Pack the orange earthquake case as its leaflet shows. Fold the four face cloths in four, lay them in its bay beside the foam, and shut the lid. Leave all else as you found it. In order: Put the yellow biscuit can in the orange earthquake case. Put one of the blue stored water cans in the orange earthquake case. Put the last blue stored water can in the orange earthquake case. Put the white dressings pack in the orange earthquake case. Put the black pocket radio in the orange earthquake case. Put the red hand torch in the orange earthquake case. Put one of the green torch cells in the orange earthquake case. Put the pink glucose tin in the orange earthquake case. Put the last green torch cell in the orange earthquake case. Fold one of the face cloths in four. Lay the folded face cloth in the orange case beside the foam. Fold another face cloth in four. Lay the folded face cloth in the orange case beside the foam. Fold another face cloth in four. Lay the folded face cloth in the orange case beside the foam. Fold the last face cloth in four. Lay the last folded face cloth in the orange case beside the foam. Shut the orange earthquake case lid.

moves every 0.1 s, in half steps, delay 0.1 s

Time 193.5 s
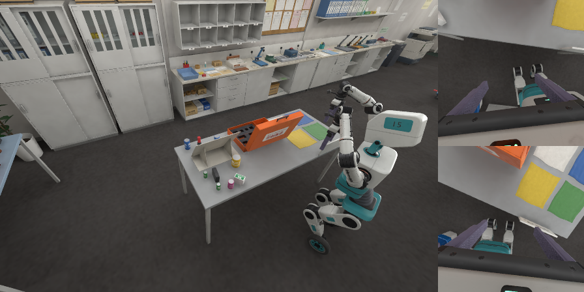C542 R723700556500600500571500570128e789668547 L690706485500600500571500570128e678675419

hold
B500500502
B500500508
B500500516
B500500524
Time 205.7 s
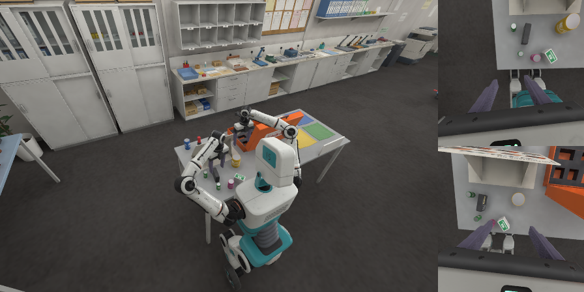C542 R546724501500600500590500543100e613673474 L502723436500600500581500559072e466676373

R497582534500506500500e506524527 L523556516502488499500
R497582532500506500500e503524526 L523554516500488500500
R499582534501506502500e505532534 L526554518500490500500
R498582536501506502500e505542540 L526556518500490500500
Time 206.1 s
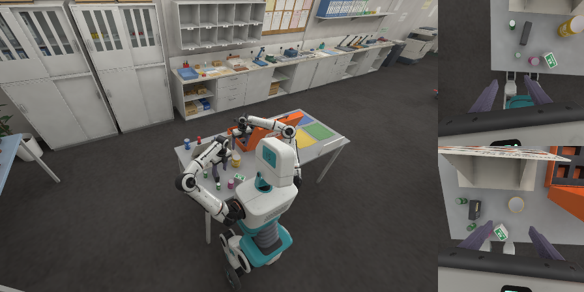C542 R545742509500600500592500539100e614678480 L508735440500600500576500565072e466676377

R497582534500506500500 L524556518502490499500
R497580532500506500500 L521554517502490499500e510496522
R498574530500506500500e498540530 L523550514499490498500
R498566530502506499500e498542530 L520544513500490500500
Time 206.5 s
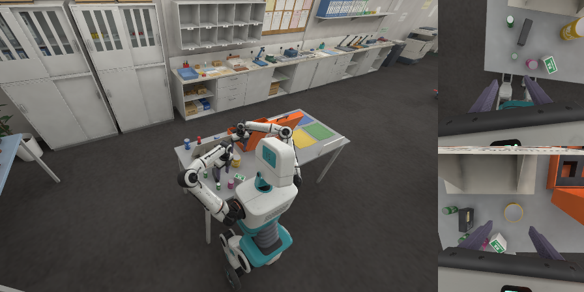C542 R545760516500600499594500535100e614686488 L513747443500600500570500571072e468676382

R498554523 L516536512502492499500
R498540515501504502500 L511526509502494499500
R498520509501502502500 L507514502
hold
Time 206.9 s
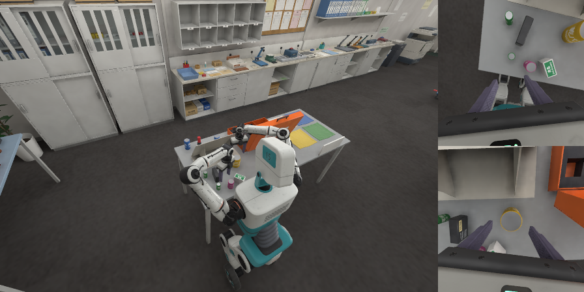C542 R544771521500600500595500532100e614694493 L516755445500600500566500575072e470675387

L500500500
hold
R500502500
R500516500
R500532500
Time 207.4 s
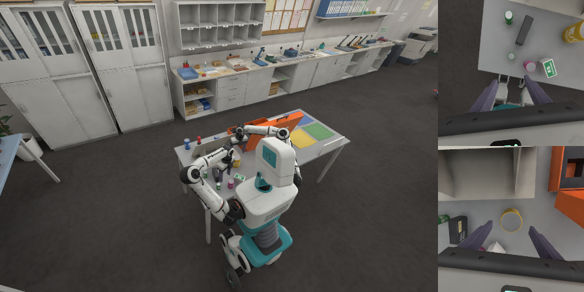C542 R544771521500600500595500532100e614694493 L516755445500600500566500575072e470675387

R501548502
R501558502
R500564500
R500562500e502536516
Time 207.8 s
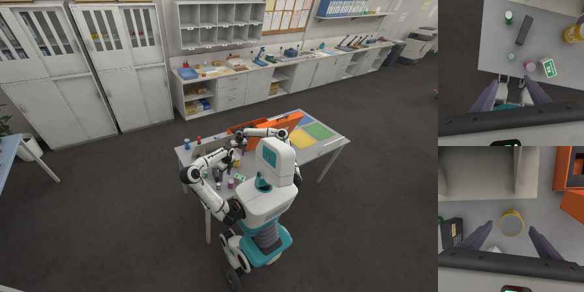C542 R545781521500600500595500532100e613698495 L516755445500600500566500575072e470675387

R500548500
R500532500
R500516500
hold
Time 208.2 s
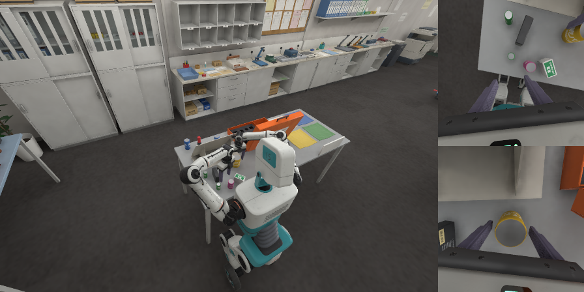C542 R545792521500600500595500532100e613704497 L516755445500600500566500575072e470676387

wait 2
R500500500500500500460
R500500500500500500460
R500500500500500500460
hold
R500500500500500500460
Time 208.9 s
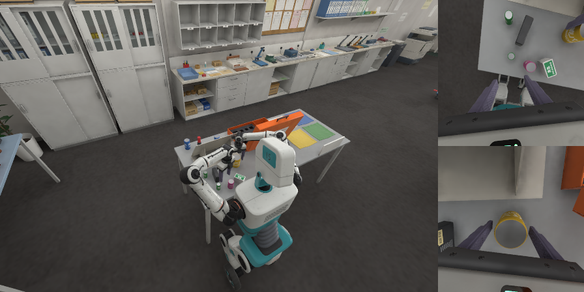C542 R545792521500600500595500532090e613704498 L516755445500600500566500575072e470676387

R500500500500500500460
R500500500500500500490
R500500500500500500490
R500500500500500500490
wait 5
R501480498 L509504508500498500496
R503458495 L520508519500496500500
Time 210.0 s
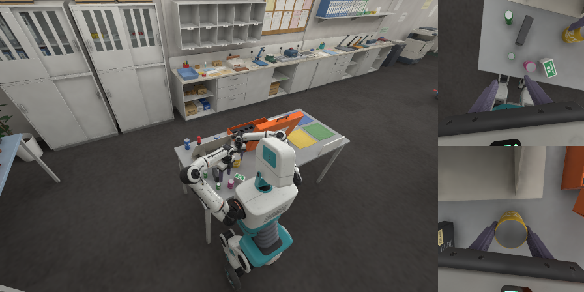C542 R545792521500600500595500532073e613704498 L517755446500600500566500575072e470676387

R504438493 L531510529500494500500
R509428489 L537512533500492500500
R520430484 L539514535500492500500e535494542
R534440480 L540514537502492499500e536494540
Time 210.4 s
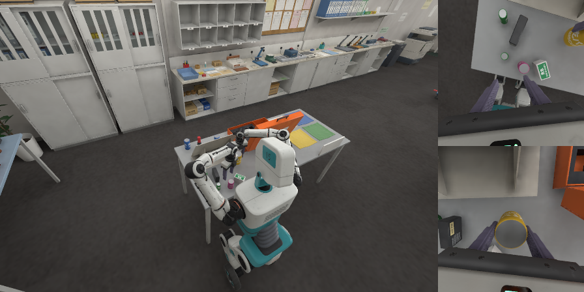C542 R546778519500600500595500532073e616699496 L524757452500600500562501578068e475675395

R548454472500498500500 L540514538502490499500e536498540
R561466466500496500500 L538514537500490500500e536502540
R567472466499496498500 L538514537500492500500e536504540
R569474466498496499500 L540514537501492498500e536504538
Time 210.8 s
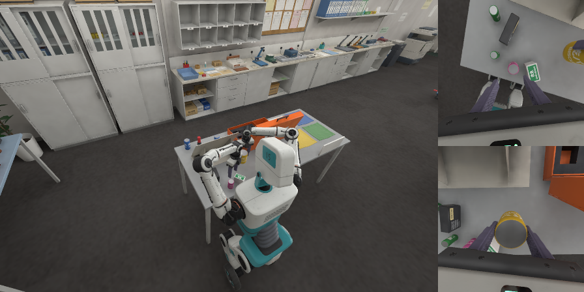C542 R557769512499600501594500534073e628693493 L532761460499600499556501583068e484674404

R571474463 L539516535501492498500
R571474463499496498500e571494478 L537518535502490499500
R571474463499496498500e570498474 L535522534502492499500
R571474463e570506474 L531528529500492500500
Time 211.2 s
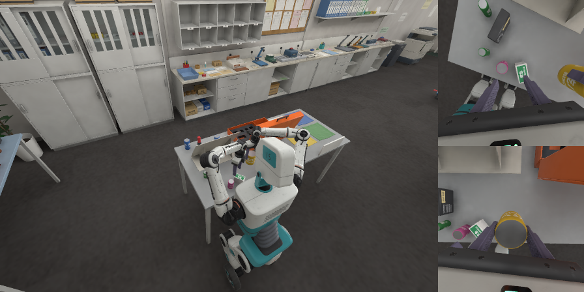C542 R573764504499600501593500536073e644692488 L541764468500600500551500586068e492676412

R571474463498498499500e570512474 L526534524500494500500
R569474464498496499500e566516475 L523538521502494499500
R563476467499496498500e560520477 L519540517502494499500
R556478471499496498500e551528483 L516538514
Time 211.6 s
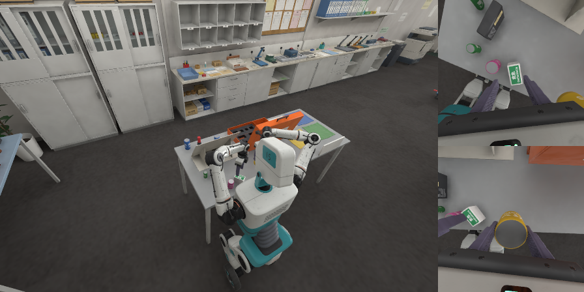C542 R588758496499600500592501538073e660694482 L546772473500600500546500589068e498679419

R545484477e539532491 L511532509500498500500
R534488482e527526494 L509524508500496500500e502518516
R518492491 L503514503e496512509
Le497504503
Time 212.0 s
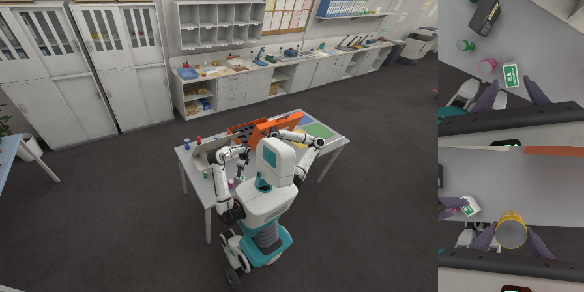C542 R597755491500600500592500540073e669701479 L549778475500600499544501590068e501683424

R500500500 L500500500
hold
L500500500
hold
R500498500 L500506500
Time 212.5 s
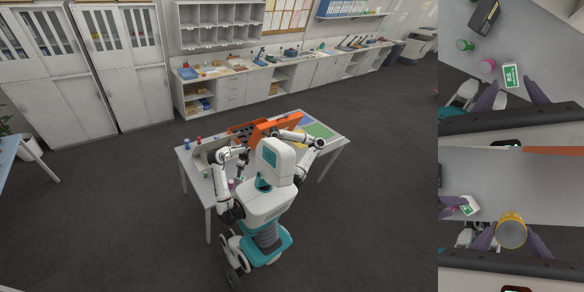C542 R597755491500600500592500540073e670701479 L549779475500600500544500590068e500684424

L500518500
L500532500
L500544500
L502550499
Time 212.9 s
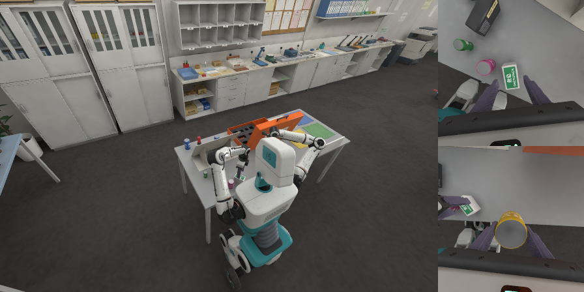C542 R597755491500600500592500540073e670701479 L549782475500600500544500590068e501685426

L500552500
L500546500
L500534500e491522513
L500520500e490518509
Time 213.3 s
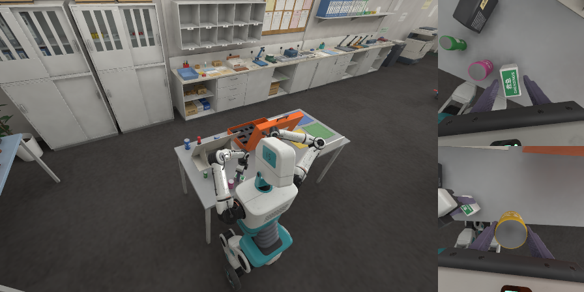C542 R597755491500600500592500540073e670701479 L549793475500600499544500590068e501690429

Le494508502
hold
hold
hold
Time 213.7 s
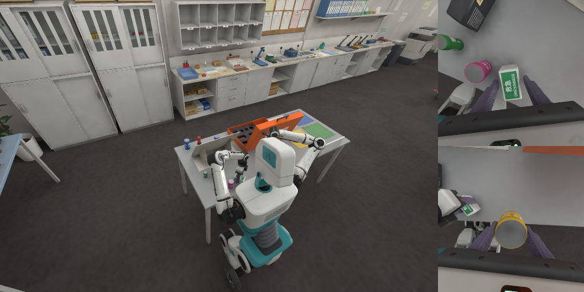C542 R597755491500600500592500540073e670701479 L549796475500600500544500590068e500693430

L500500500500500500460
L500500500500500500460
L500500500500500500460
hold
L500500500500500500460
L500500500500500500490
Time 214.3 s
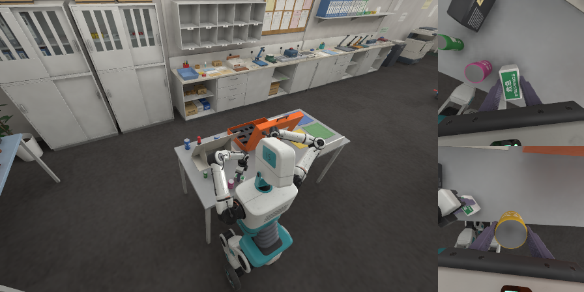C542 R597755491500600500592500540073e670701479 L549796475500600500544500590045e500692430

L500500500500500500490
L500500500500500500490
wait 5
L500482500
L499460498
L497440497
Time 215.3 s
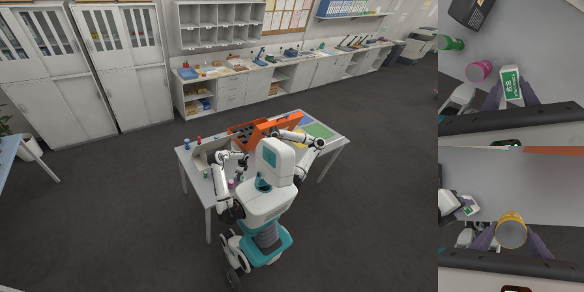C542 R597755491500600500592500540073e670701479 L549794475500600500544500590043e500692430

L491430492500502500500
L479436483500510500500
L465446473500516500500e464470462
L454458461500522500500
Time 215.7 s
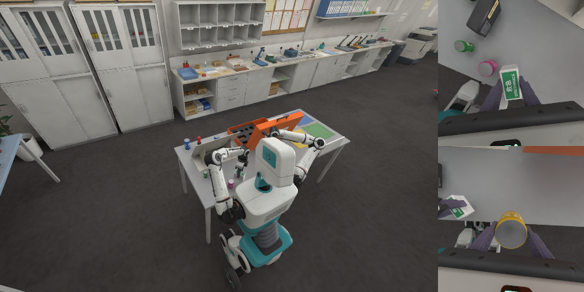C542 R597755491500600500592500540073e670701479 L547781473500600500547500588043e495686424

L448464455500526500500
L443468452498526501500
L442468450498526501500
L442468450498526501500e448492442
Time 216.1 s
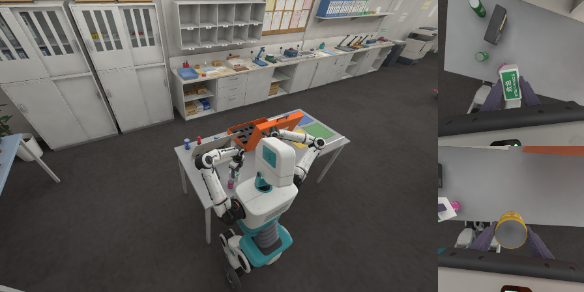C542 R597755491500600500592500540073e670701479 L535772464501600501562499578043e483682414

L442468450499524502500
L442468450499524502500
L441468452498526501500
L441468452498526501500
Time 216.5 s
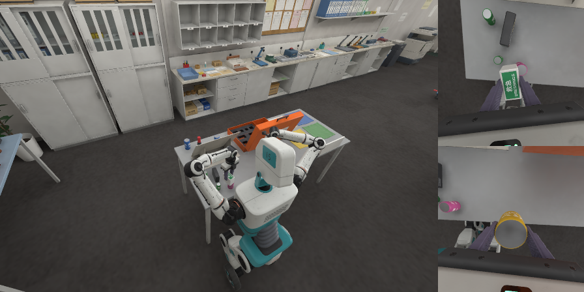C542 R597755491500600500592500540073e670701479 L522765453500600501576499565043e470681400

L443468452498526501500e459510435
L448470455499524502500
L453474459499520502500
L462480469498516501500
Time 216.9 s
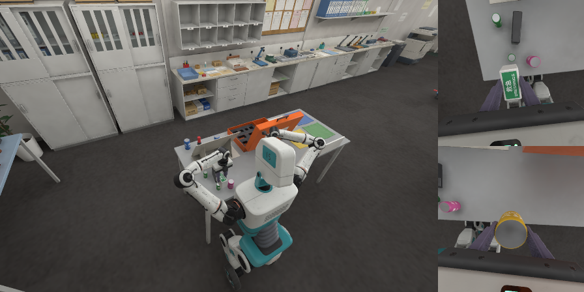C542 R597755491500600500592500540073e670701479 L510758443501600501587499549043e460684386

L471484477498512501500
L484492488
L497498497500502500500
L500500500
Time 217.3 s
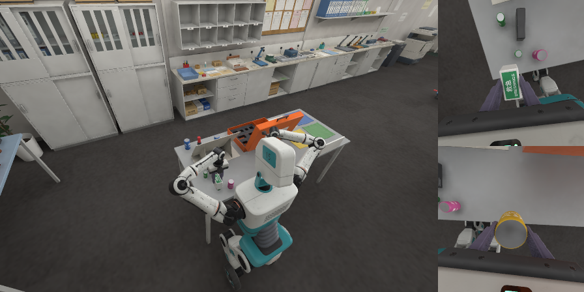C542 R597755491500600500592500540073e670701479 L503755438500600500591500541043e456687379

hold
hold
B499500504
B498500510
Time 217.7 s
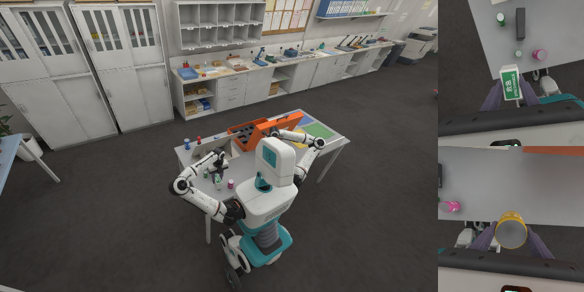C542 R597755491500600500592500540073e670701479 L503755438500600500592500540043e456687379

B497500516
B496500523
B494500530
L499500498 B493500537
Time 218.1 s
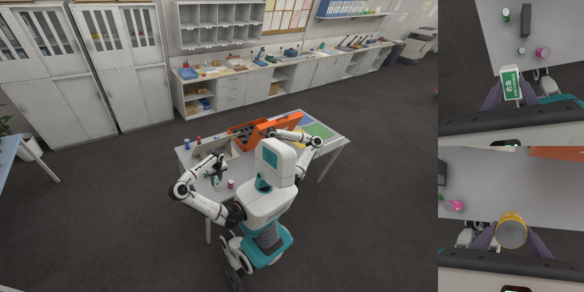C542 R591755491500600500589500545073e666701482 L501755432500600500589500545043e457687372

R498498499 B492500542
B490499548
B489499554
B489499559
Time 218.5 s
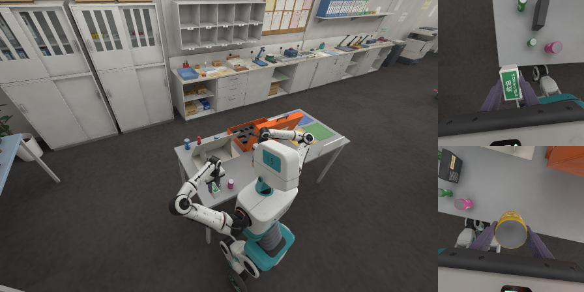C542 R579755489500600500582500557073e654700490 L498755418501600500582500557043e462687354

B488500563
R500500500500498500500 B487499568
L501498498 B486499572
B485499575
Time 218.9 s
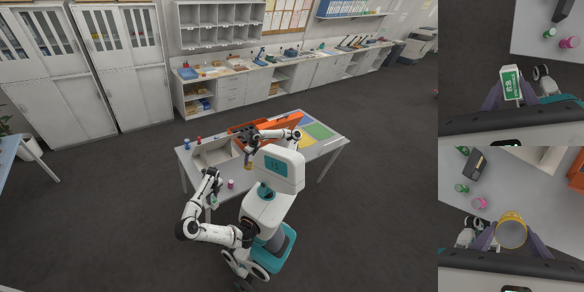C542 R561755483500600500569500572073e636701499 L496755397500600500569499572043e473687328

R498498501501500502500 B485499577
B485499580
L500500500 B484499582
B484499583
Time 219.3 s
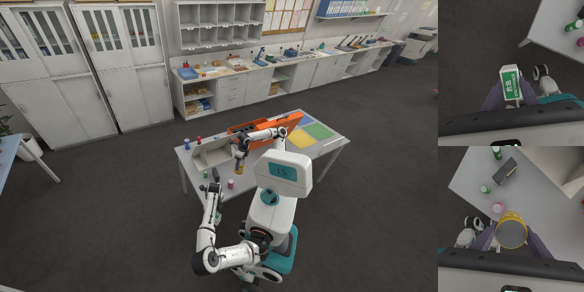C542 R542755471500600500550500587073e612701504 L500755372500600500550499587043e493687300

B484499583
B484499583
L500500500498500501500 B483499583
B484498582
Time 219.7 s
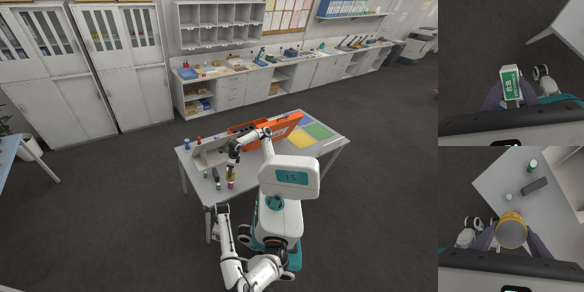C542 R526755453500600500526500597073e585701503 L510755347500600500526500597043e522688276

B484498580
B485499578
R502500499 B486499576
B486499572
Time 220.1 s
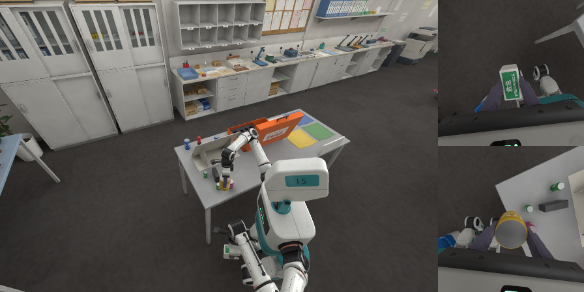C542 R515755434500600500502500600073e560701496 L525755327500600500502500600043e555687261

B487499568
B488500564
B489500559
B489499554
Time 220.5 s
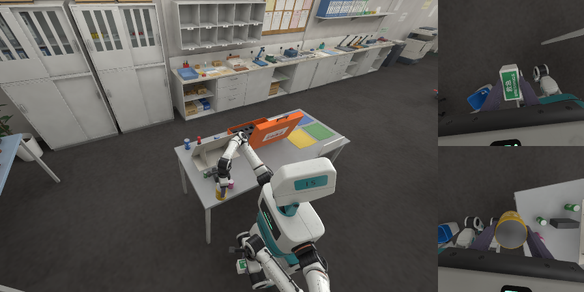C542 R510755416500600500481500598073e540701486 L542755313500600500481500598043e585687254

R501498502 B490499549
B492500543
B493500536
L498500501 B494500530
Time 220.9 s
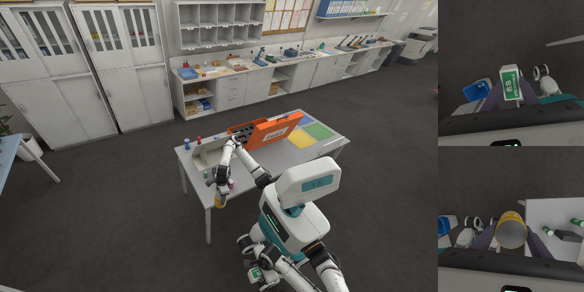C542 R509755403500600500467500595073e528701476 L555755305500600500468500595043e607687253

R501500502 B495500524
B497500517
B498500510
B500500504
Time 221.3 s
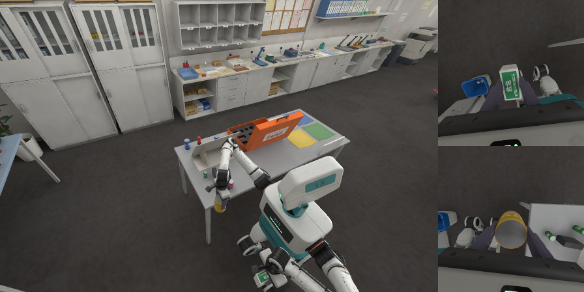C542 R509755397500600500461500592073e522701470 L561755303500600500461500592043e618687254

R501498502 B506500501
B515500500
L498500499 B526500500
B536500500
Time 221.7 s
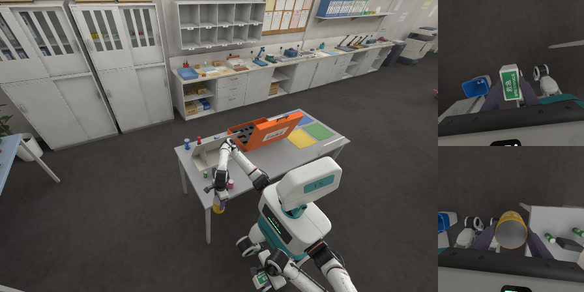C542 R505755395500600499461500592073e519701468 L558755301500600500461500592043e616687253

B544500500
B551500500
B557500499
B562500499
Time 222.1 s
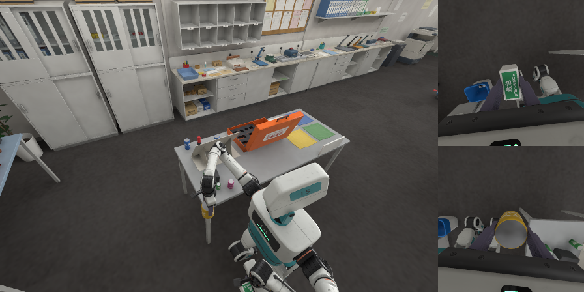C542 R487755385500600500461500592073e503701459 L540755291500600500461500592043e600687244

B565500500
B567500500
B567500500
B565500500
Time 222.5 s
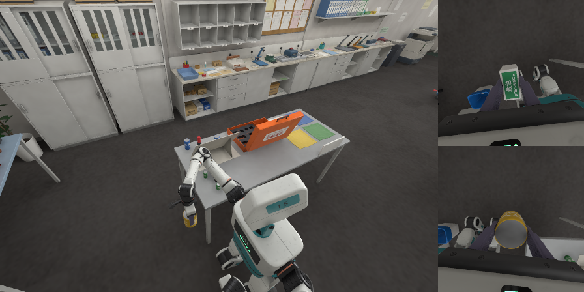C542 R462755371500600500461500592073e478701446 L514755277500600500461500592043e575687231

B562500500
B558500499
B552500499
B545500500
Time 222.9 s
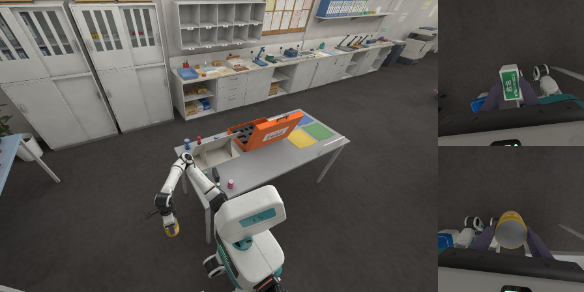C542 R438755358500600500461500592073e454701433 L490755264500600500461500592043e551687217

B536500500
B527500500
B517500500
B507500500
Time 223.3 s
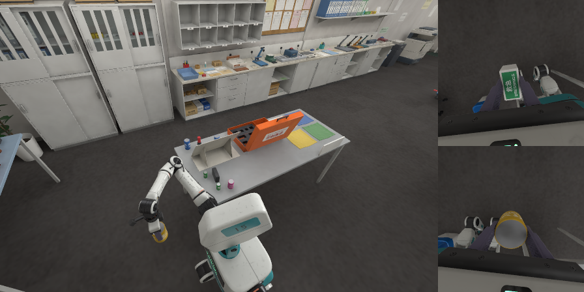C542 R425755351500600500461500592073e440701425 L477755257500600500461500592043e536687209

B503500497
B506500491
B511500484
B516499478
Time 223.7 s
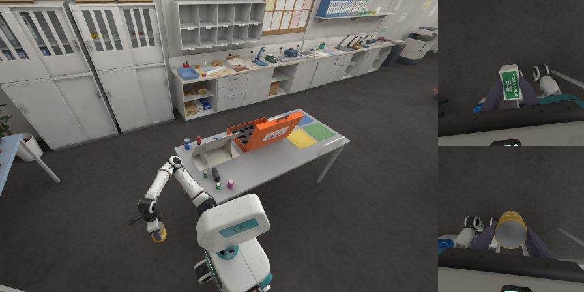C542 R424755352500600500463500593073e438701424 L474755257500600500463500593043e532687208

L498500501 B521499471
R499500502500502500500 B526499465
B530499459
R500500500 B534499453
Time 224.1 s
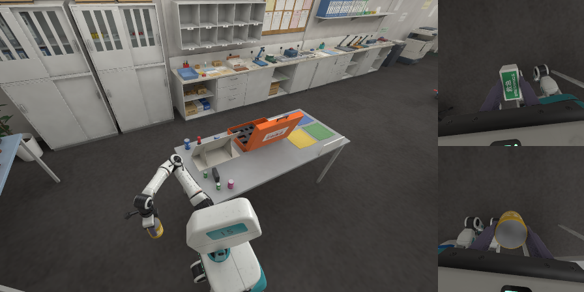C542 R417755358500600500473500596073e439701428 L458755258500600500472500596043e514687205

B538499447
B541498442
L498500501 B544497437
B547497433
